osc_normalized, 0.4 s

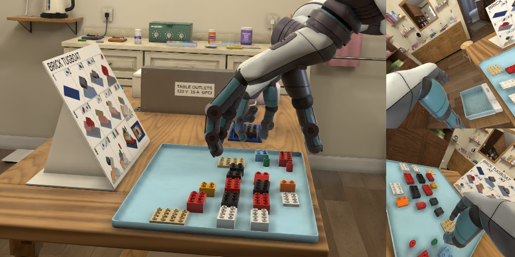R 694 -44 88, -1 1 -100, 74 67 -1, 21, tips 22 29 153, 23 87 155, 9 54 93. L 582 542 215, 0 0 -100, -94 -33 0, 119, tips 22 14 152, 30 -130 154, 6 -130 154. Base. Camera 458 1436 438, 24 -94 -23, -97 -26 4

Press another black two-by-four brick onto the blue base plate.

[-0.163, 0.566, -0.032, 0.000, -0.018, -0.470, 0.63, 0.000, 0.000, 0.000, 0.000, 0.000, 0.000, 0.000, 0.000, 0.000, 0.000, 0.000, 0.000, 0.000, 0.000, 0.000, -1.00, 0.000, 0.000, 0.000, 0.000, 0.000, 0.000, 0.000, 0.000, 0.000, 0.000, 0.000, 0.000]
